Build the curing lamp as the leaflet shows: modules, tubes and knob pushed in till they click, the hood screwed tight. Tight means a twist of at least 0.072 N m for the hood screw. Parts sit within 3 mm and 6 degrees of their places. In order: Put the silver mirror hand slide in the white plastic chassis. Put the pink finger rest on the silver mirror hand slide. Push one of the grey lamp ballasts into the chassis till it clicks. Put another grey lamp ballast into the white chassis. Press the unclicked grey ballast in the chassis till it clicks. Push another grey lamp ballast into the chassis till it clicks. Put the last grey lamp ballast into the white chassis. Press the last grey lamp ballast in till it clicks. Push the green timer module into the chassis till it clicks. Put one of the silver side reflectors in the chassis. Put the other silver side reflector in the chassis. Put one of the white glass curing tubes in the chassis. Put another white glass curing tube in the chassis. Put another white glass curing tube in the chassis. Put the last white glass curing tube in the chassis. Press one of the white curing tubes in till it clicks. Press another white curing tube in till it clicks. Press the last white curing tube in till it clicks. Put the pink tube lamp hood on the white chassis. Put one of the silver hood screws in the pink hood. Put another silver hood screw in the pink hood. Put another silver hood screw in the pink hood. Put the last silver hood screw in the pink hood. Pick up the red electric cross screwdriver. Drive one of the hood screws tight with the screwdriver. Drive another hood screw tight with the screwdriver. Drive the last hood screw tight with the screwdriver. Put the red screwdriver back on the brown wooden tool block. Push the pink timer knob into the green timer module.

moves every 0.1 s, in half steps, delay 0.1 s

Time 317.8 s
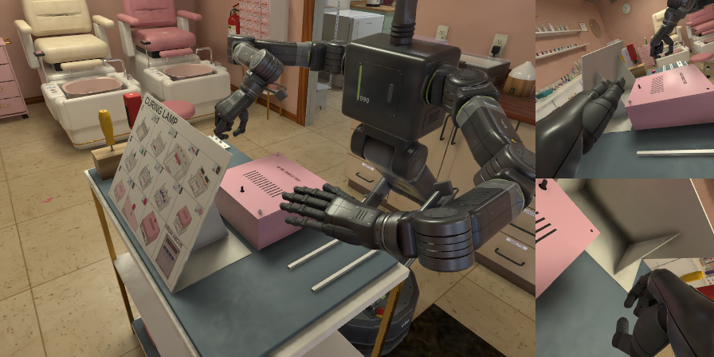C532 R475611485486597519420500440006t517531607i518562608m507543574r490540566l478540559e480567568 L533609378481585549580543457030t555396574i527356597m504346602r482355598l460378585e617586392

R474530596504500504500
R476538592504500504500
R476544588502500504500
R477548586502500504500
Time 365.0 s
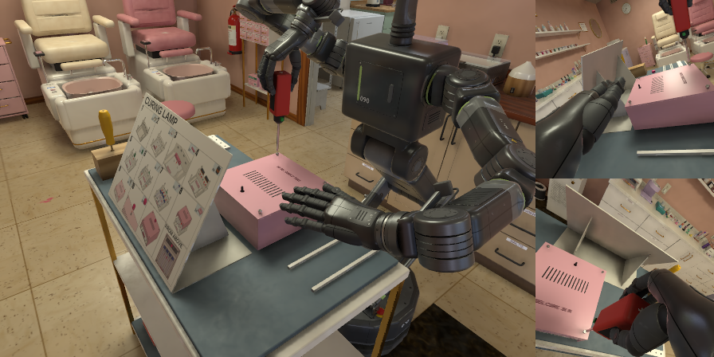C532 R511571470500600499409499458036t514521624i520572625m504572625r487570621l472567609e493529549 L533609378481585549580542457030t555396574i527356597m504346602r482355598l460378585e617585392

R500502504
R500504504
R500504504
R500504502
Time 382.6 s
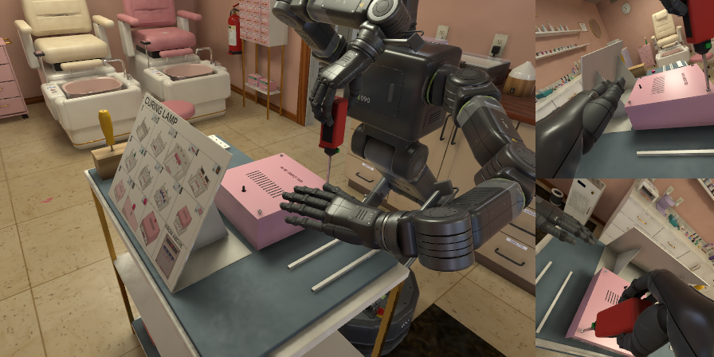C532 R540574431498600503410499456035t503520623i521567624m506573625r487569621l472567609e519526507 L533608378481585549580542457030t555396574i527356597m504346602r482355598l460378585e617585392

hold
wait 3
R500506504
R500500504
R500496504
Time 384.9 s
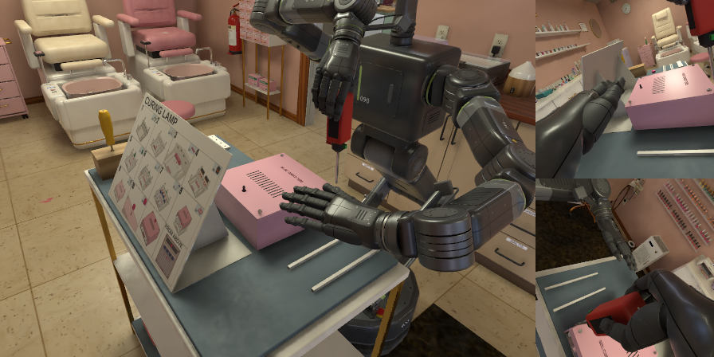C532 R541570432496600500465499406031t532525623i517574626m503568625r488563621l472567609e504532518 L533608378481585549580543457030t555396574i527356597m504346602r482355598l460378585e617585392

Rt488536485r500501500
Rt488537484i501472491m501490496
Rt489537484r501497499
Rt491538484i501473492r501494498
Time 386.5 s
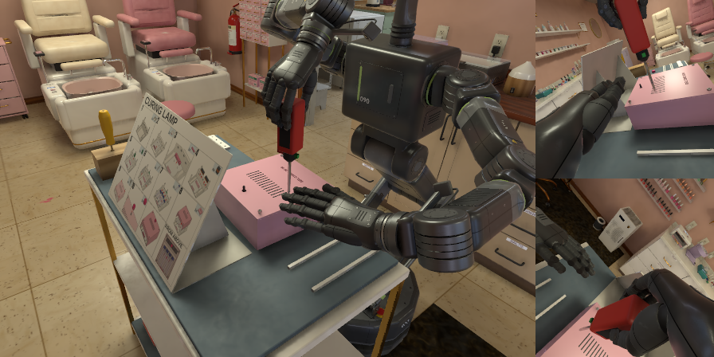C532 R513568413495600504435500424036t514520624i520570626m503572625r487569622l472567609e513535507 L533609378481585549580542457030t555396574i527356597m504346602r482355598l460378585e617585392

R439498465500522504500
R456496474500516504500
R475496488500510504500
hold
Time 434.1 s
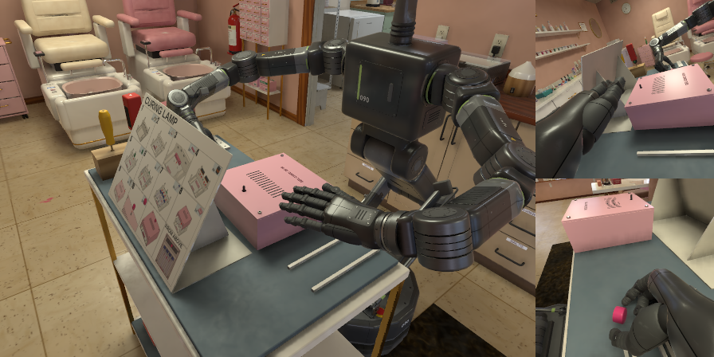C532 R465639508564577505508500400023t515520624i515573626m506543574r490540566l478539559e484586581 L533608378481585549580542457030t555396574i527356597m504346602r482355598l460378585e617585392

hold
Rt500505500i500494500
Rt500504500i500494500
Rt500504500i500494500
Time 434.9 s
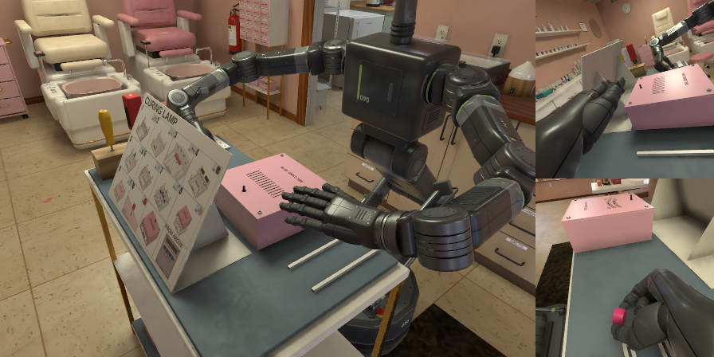C532 R465639508564577505508500400011t515527625i515563626m506543574r490540566l478539559e484586581 L533608378481585549580542457030t555396574i527356597m504346602r482355598l460378585e617585392

Rt502521494i503480493
Rt502520494m500500497r500500497l501501497
Rt502520494i503481493m500500497r500500497
Rm500500497r500500497l500500498
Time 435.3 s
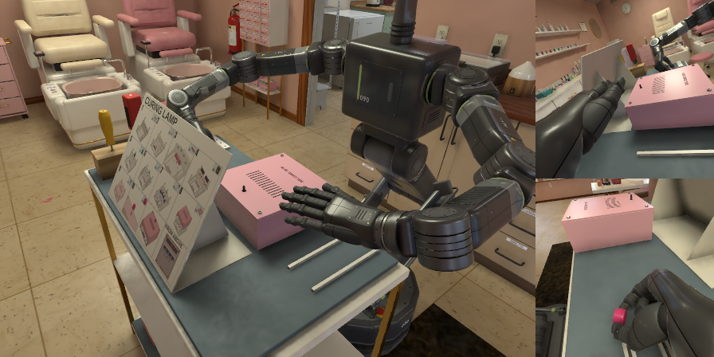C532 R465639508564577505508500400008t515529624i515561625m506544571r490540562l479540556e484586581 L533608378481585549580542457030t555396574i527356597m504346602r482355598l460378585e617585392

Rm500500497r500500497l500500498
hold
Rm500500497r500501497l500501498
hold
Rm500500497l500501498
R502486500500500502500m500500497r499501498l500501498
R502462498500500504500
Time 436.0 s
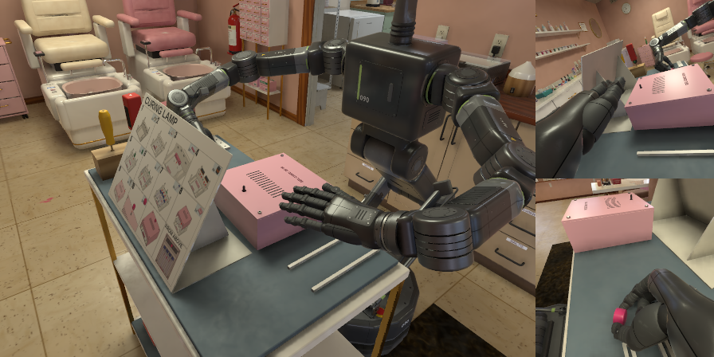C532 R465639508564577505508500400009t515529624i515561625m506544565r490541557l478541552e484586581 L533608378481585549580542457030t555396574i527356597m504346602r482355598l460378585e617585392

R505438488499500516500m500501498r500501499
R512426471497500534500
R517424459496500550500e503450530
R520428452495500558500e504448524
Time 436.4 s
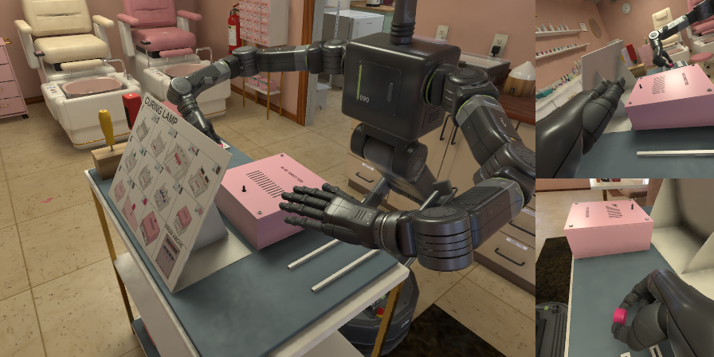C532 R465627504551586504508500400009t515529624i515561625m506545562r490542556l478542551e485578587 L533608378481585549580542457030t555396574i527356597m504346602r482355598l460378585e617585392

R520432448495500562500e504452518
R521436446495500562500e501458506
R523438442495500562500
R528444434495500562500
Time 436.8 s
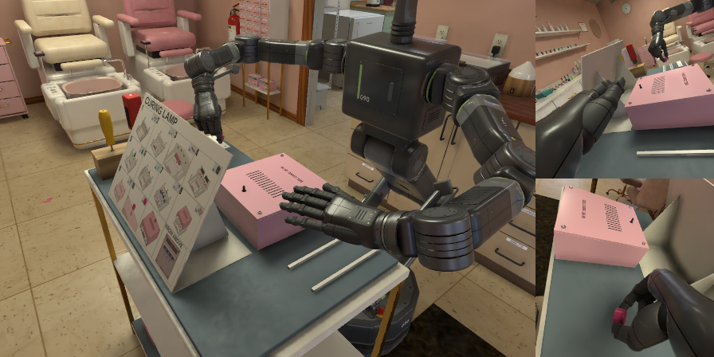C532 R468614493509600501508500400009t515529624i515561625m506545562r490542556l478542551e485568589 L533608378481585549580542457030t555396574i527356597m504346602r482355598l460378585e617585392

R532452424495500560500
R535462417493500554500
R535478415494500544500
R535490413497500536500e485480414
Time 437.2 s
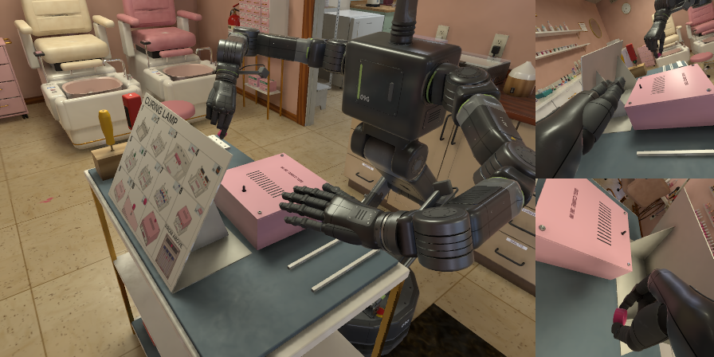C532 R473605477470595498507500400009t515529624i515561625m506545562r490542556l478542551e482562577 L533609378481585549580542457030t555396574i527356597m504346602r482355598l460378585e617585392

R535496413497500532500e490482403
R535500413497500530500e496484399
R535498415496500528500
R537502415498500528500
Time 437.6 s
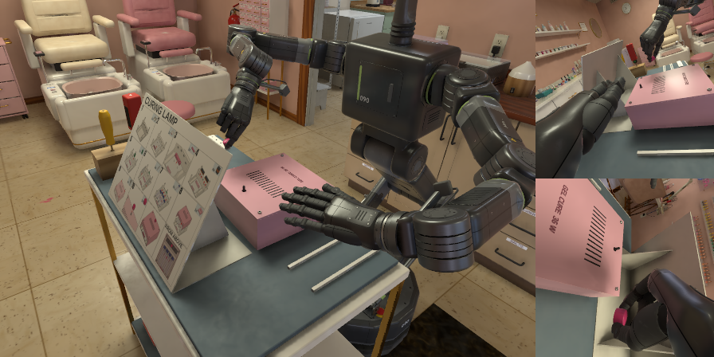C532 R478604460452588497507500400009t515529624i515561625m506545562r490542556l478542551e481559562 L533608378481585549580542457030t555396574i527356597m504346602r482355598l460378585e617585392

R535502415498500528500
R535502413498500528500
R535502415496500528500e529500396
R535502419496500528500e534498403
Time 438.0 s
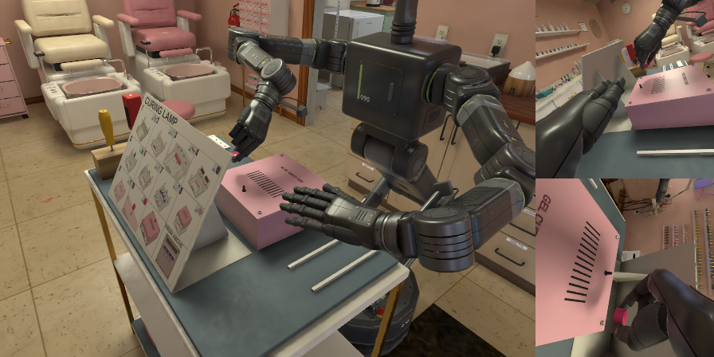C532 R485605442436577496507501400009t515529624i515561625m506545562r490542556l478542551e484559540 L533609378481585549580542457030t555396574i527356597m504346602r482355598l460378585e617585392

R528510434498498524500
R517524459499498514500
R507526485
R502514498498500502500
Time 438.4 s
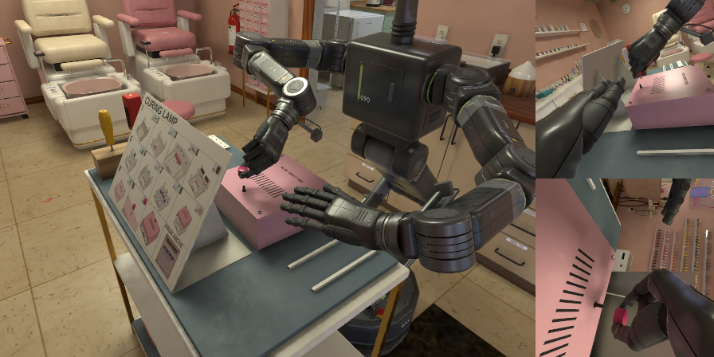C532 R490607427425566494508501400009t515529624i515561625m506545562r490542556l478542551e490560524 L533609378481585549580543457030t555396574i527356597m504346602r482355598l460378585e617585392

hold
hold
hold
R502506500496500498500
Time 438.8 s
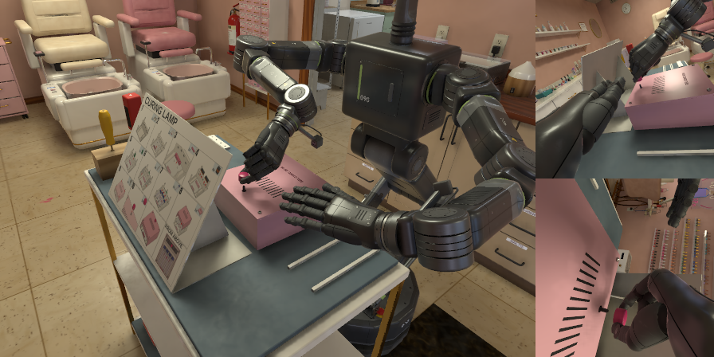C532 R490609427424565494508500400009t515529624i515561625m506545562r490542556l478542551e490562523 L533608378481585549580542457030t555396574i527356597m504346602r482355598l460378585e617585392

R500516498494500498500
R500518498
R500514500498500500500
R502512502
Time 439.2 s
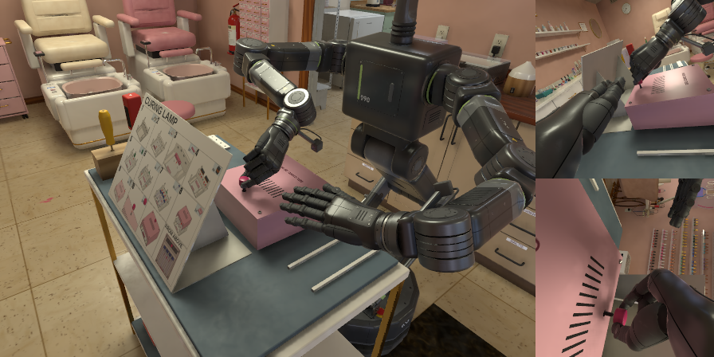C532 R490612426425566492508497400009t515529624i515561625m506545562r490542556l478542551e490564523 L533609378481585549580542457030t555396574i527356597m504346602r482355598l460378585e617585392

R500512504
hold
hold
Rt503520493r499501500
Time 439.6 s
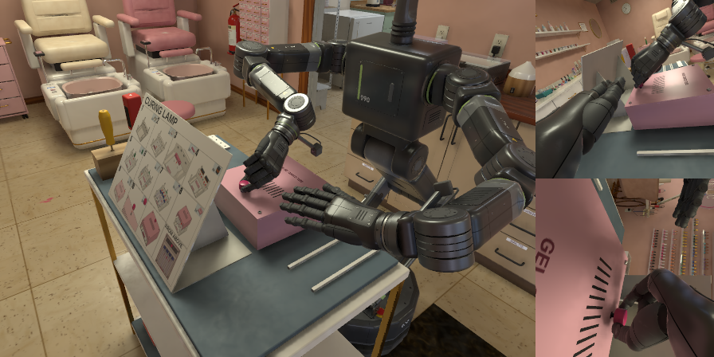C532 R490615426425566492508497400009t515529624i515561625m506545562r490542556l478542551e490566523 L533609378481585549580542457030t555396574i527356597m504346602r482355598l460378585e617585392

hold
hold
R502498502
Rt502523492i504477491m500500501
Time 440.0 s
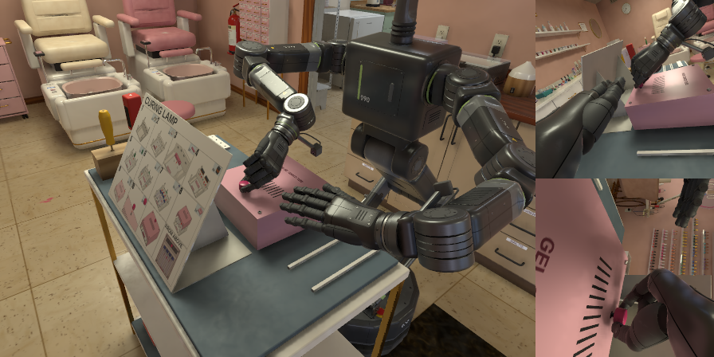C532 R490615426425566492508497400009t516530624i515561625m506545562r490543556l478542551e490566523 L533609378481585549580542457030t555396574i527356597m504346602r482355598l460378585e617585392

Rt504534485i507466483
Rt504536483i507465481
R502500502t505537482i508464480
Rt505537483i508463480
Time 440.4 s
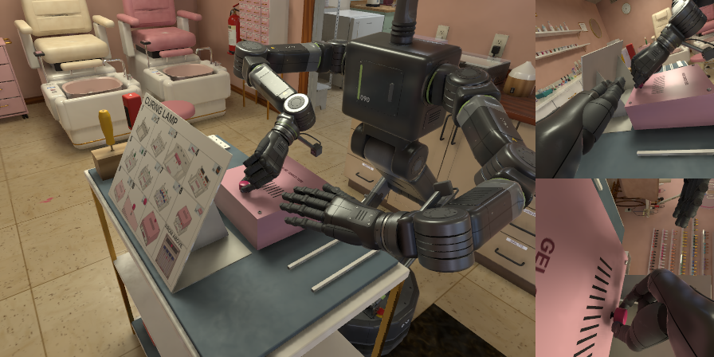C532 R490615426425566492508497400008t516530624i516561625m506545563r490543556l478542551e490566523 L533609378481585549580542457030t555396574i527356597m504346602r482355598l460378585e617585392

R500502502
R500502502
R500504504
R500506504
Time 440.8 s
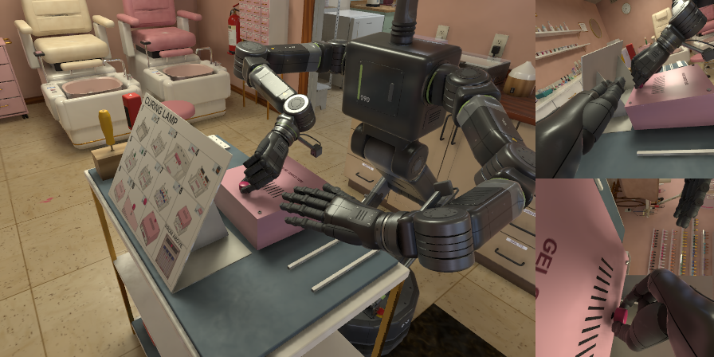C532 R490615426425565492508497400008t516530624i515561625m506545563r490543556l478542551e490567523 L533608378481585549580542457030t555396574i527356597m504346602r482355598l460378585e617585392

R500508502
R500510502
R500512504500500498500
R500514504
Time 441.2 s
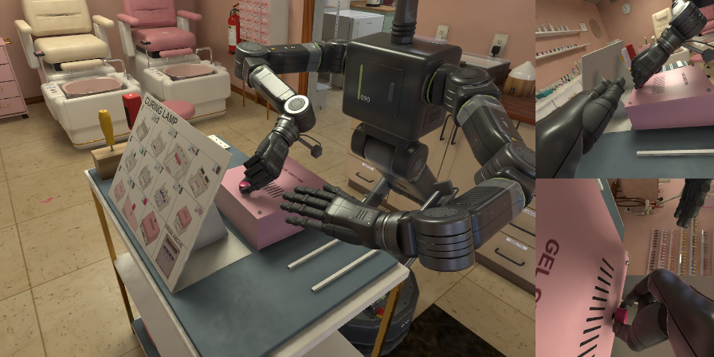C532 R490616426425565492508496400007t514531624i515561625m506545563r490543556l478542551e490567523 L533608378481585549580542457030t555396574i527356597m504346602r482355598l460378585e617585392

hold
R500514502
hold
hold
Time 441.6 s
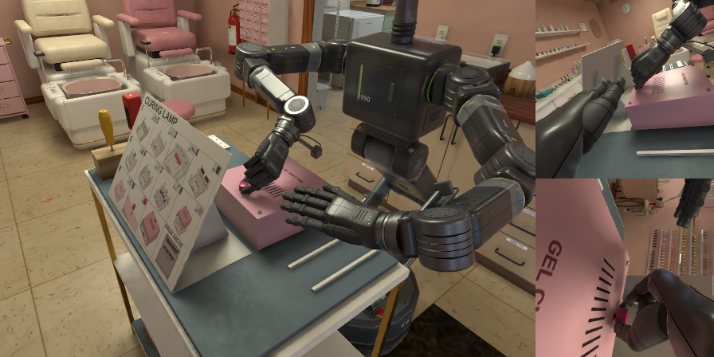C532 R490616426425565492508496400007t512531623i515561625m506545563r490543556l478542551e490568523 L533608378481585549580542457030t555396574i527356597m504346602r482355598l460378585e617585392

R500512504
hold
Rt511536483
R500512504500500498500
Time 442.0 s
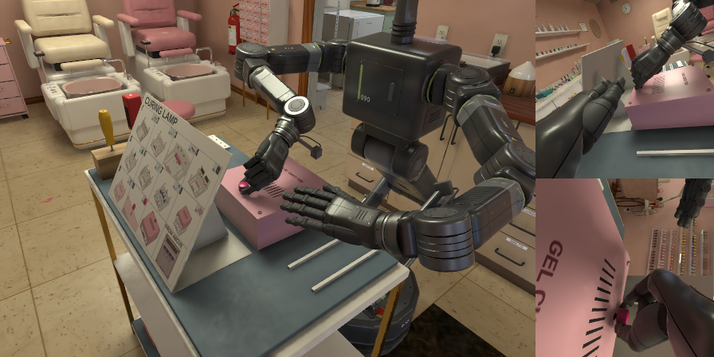C532 R490616426425565492508496400007t511531623i515561625m506545563r490543556l478542551e490568523 L533609378481585549580542457030t555396574i527356597m504346602r482355598l460378585e616585392

R500514504496500498500
R499514506492500497500
R499516506492500497500
R499518506494500498500
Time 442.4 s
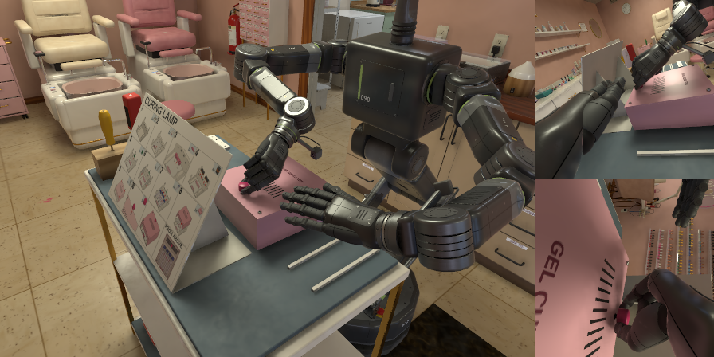C532 R490616426425565489508493401007t511531623i515561625m506545563r490543556l478542551e489569524 L533608378481585549580542457030t555396574i527356597m504346602r482355598l460378585e617585392

R500520504t512536483
R500520504
hold
R500520504
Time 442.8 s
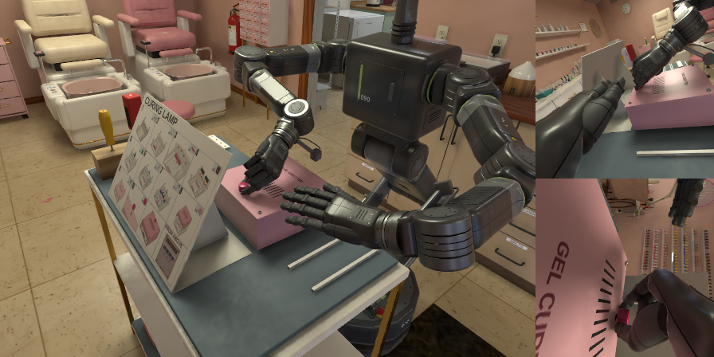C532 R490617426425565487508489401007t511531623i515561625m506545563r490543556l478542551e489570524 L533608378481585549580542457030t555396574i527356597m504346602r482355598l460378585e616585392

Rt514537483i508464481
Rt508536483i508463479
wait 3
R499512506t508530488i506468485m500500499e500496500
R499506506t508525491i505473488
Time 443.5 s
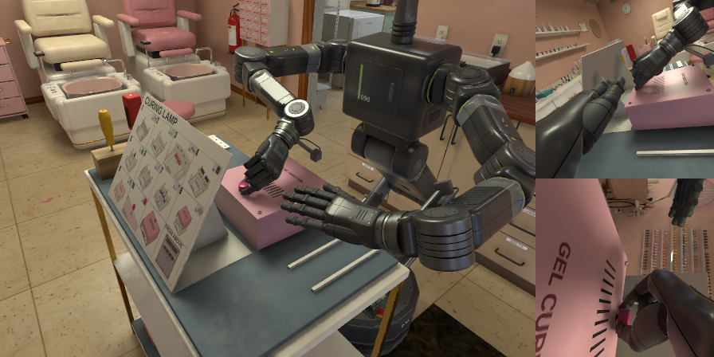C532 R490617426425565487508489401007t510531623i515561625m506545563r490543556l478542551e489570524 L533608378481585549580542457030t555396574i527356597m504346602r482355598l460378585e616585392

R499500506t507522493i504476490
R501496506t507519494i504478491
Rt503518495i500479492
R505506506t500516495i497480492
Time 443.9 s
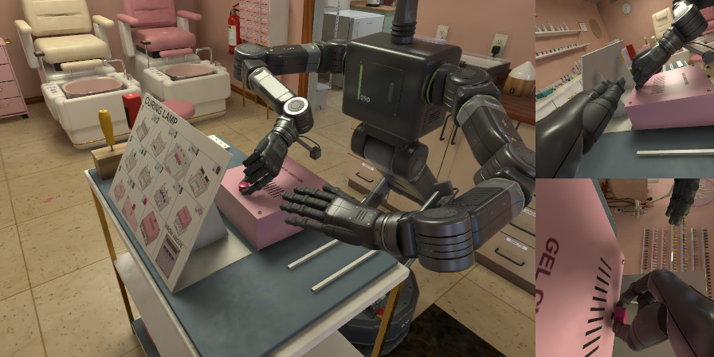C532 R490616426425565487508489401008t514530624i520561626m506545562r490543556l478542551e489569525 L533609378481585549580542457030t555396574i527356597m504346602r482355598l460378585e617585392

Ri501482493
Rt504513496i502485495
Rt503508498i501490497
Rt503506499i502492498m500500501
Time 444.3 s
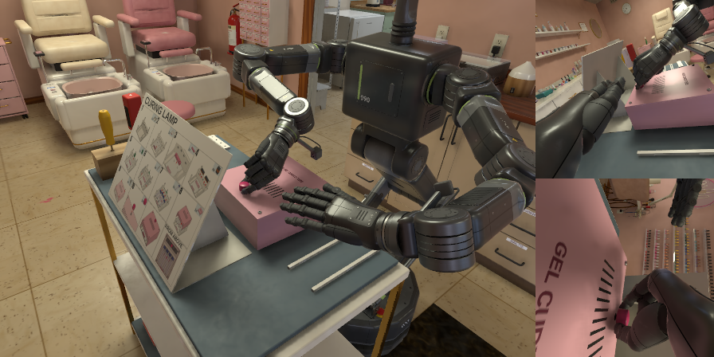C532 R491616426426566488508490401008t512530624i515561626m506545562r490543556l478542551e489569525 L533608378481585549580543457030t555396574i527356597m504346602r482355598l460378585e617585392

Rt502507499i501492498m500500502r500500501l500500501
R499500506
Rl501499501
hold
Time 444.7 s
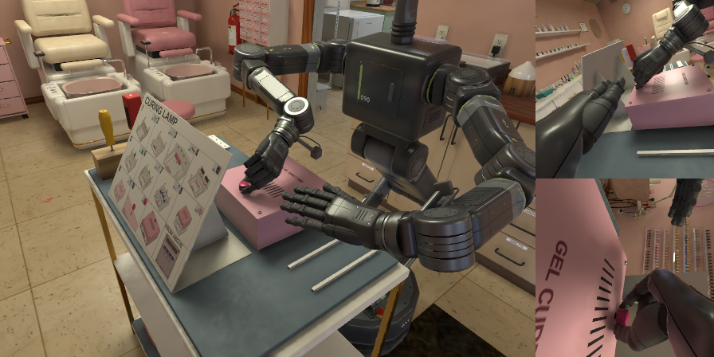C532 R491616426426566488508490401009t512529624i515562626m506545564r490543557l478542552e488569525 L533608378481585549580542457030t555396574i527356597m504346602r482355598l460378585e617585392

Ri502491497m500500501
Rt501509498i502489497
Rt501510497i502488496m500500499l500500499
R500500502t502513497i502486496r500500499l500501499
R500498500t502514496i502485495
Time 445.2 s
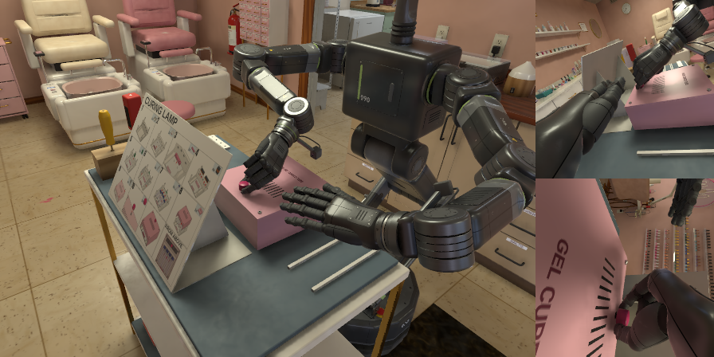C532 R490616427426566488508490401009t511529624i516561626m507545564r490543557l478541552e488569525 L533608378481585549580542457030t555396574i527356597m504346602r482355598l460378585e617585392

R502498500i502484495
R502498498t502515496
Rt501510498i502489497
Rt501506499i501493498
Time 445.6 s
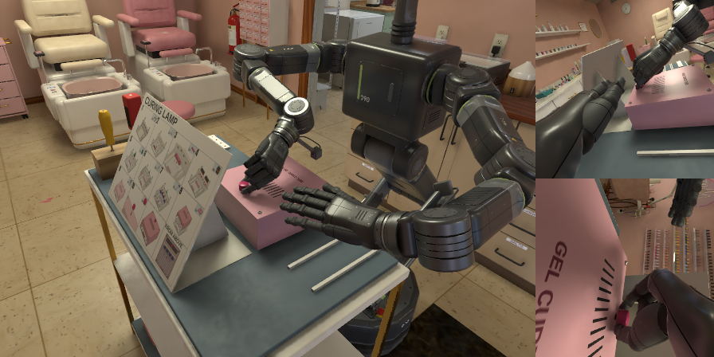C532 R491616426426566488508490401009t511529624i515561626m507545563r490543556l478542551e489569525 L533609378481585549580542457030t555396574i527356597m504346602r482355598l460378585e617585392

Rt501507499m500500501
Rt502508498r500500501l501499501
Rm500500502
Rt501506499i501495499m500500501
R502496502t500502500i500498500m500500499r500500499l500501500
Rt500499500i500501500m500500499
Rt500498500l500501499
R500496502t500498500i500502500
Rt500498500
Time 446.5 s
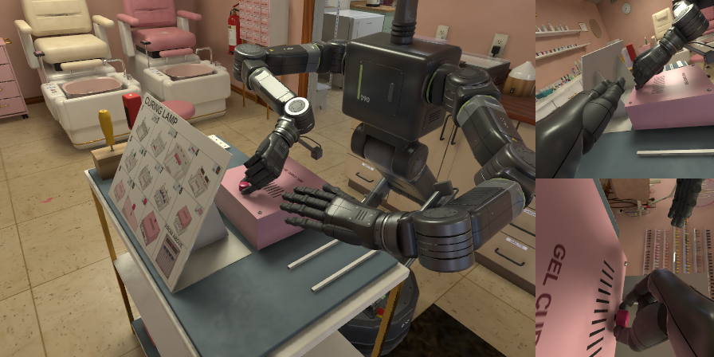C532 R491616426426566488508490401012t511526624i515562626m507544563r490543556l478542551e489569524 L533609378481585549580542457030t555396574i527356597m504346602r482355598l460378585e617585392

R500492502t501495500i500507500m500500502r500500501l500499501
R500472504t503491500i500512499m500499505r500499504l500498503
R501448508t503494500m500499504l501498505
R506434527t503498500i500505500m500500506r500498507l501499503e494460518
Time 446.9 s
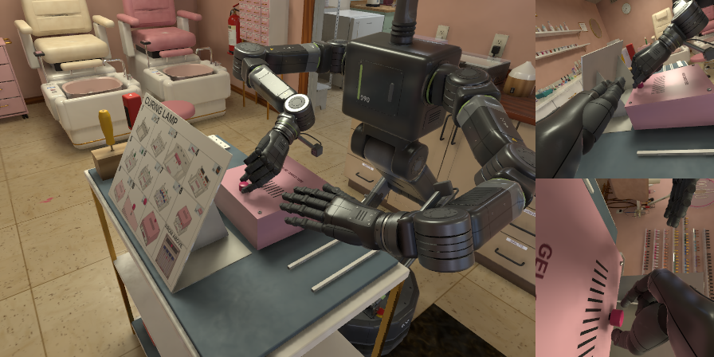C532 R491612426426566488508490401023t512519624i515572626m507544567r490542559l478541553e489568525 L533609378481585549580542457030t555396574i527356597m504346602r482355598l460378585e617585392

R512428547m500500506r500499505e489452535
R516434576r500499504l500500502e483458553
R520444594r500500502e480466567
R521452604e482466575
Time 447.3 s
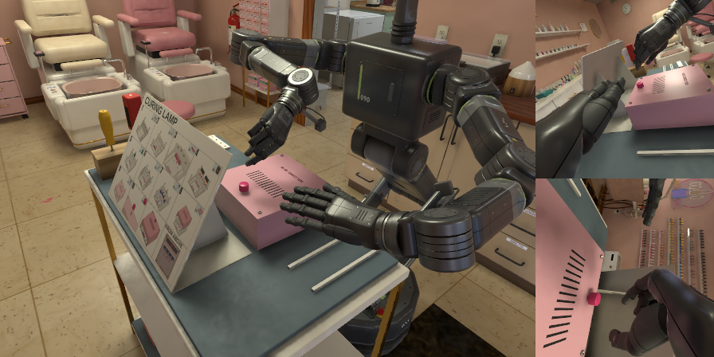C532 R493599437426566487508490401025t515519624i515574626m507543573r490540565l478540557e486559532 L533609378481585549580543457030t555396574i527356597m504346602r482355598l460378585e617585392

R521452602m500500501l500500502
R522452598
R520456592
R516464576
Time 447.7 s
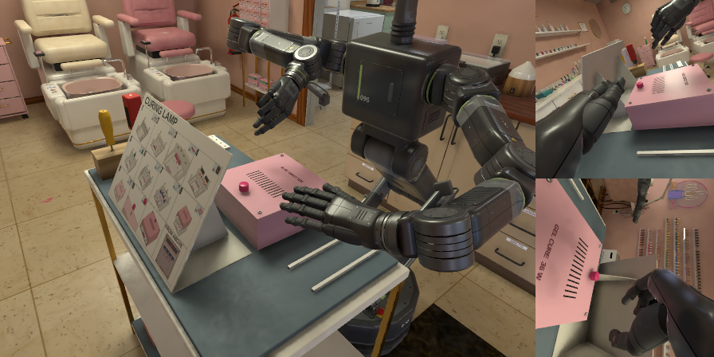C532 R498590457426565487508489401025t515519624i515574626m507543574r490540566l478540559e483553548 L533608378481585549580543457030t555396574i527356597m504346602r482355598l460378585e617585392

R511474557l501499501
R505486533
hold
R502498502
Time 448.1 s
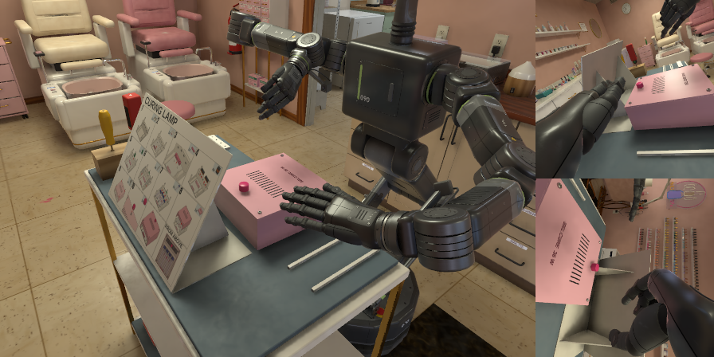C532 R500585467426566487508490401025t515519624i515574626m507543574r490540566l479539560e483550557 L533608378481585549580542457030t555396574i527356597m504346602r482355598l460378585e617585392

hold
hold
hold
hold
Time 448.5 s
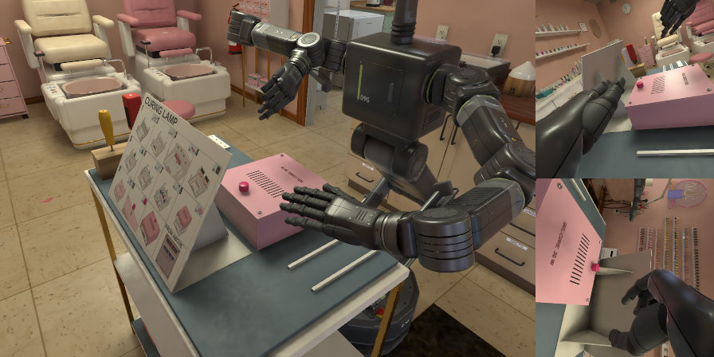C532 R500585467426566488508490401025t515519624i515574626m507543574r490540566l479539560e483550557 L533609378481585549580542457030t555396574i527356597m504346602r482355598l460378585e617585392

hold
hold
hold
hold
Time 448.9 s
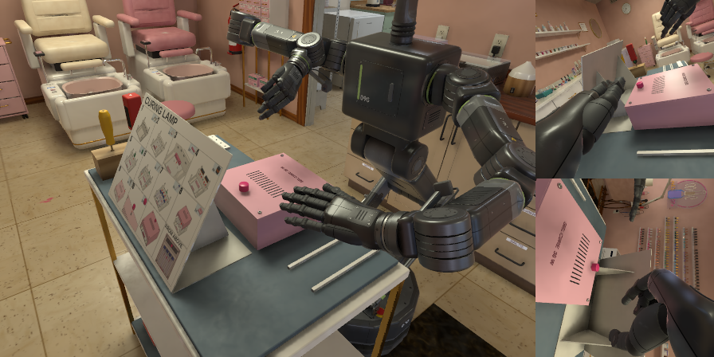C532 R500585467426566488508490401025t515519624i515574626m507543574r490540566l479539560e483550557 L533609378481585549580542457030t555396574i527356597m504346602r482355598l460378585e617585392

hold
hold
hold
hold
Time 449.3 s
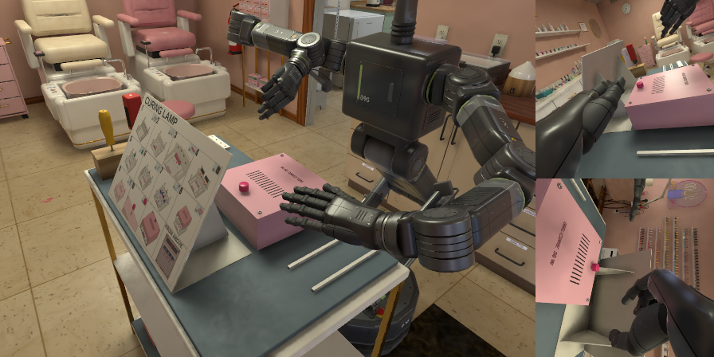C532 R500585467426566488508490401025t515519624i515574626m507543574r490540566l479539560e483550557 L533609378481585549580542457030t555396574i527356597m504346602r482355598l460378585e617585392

done
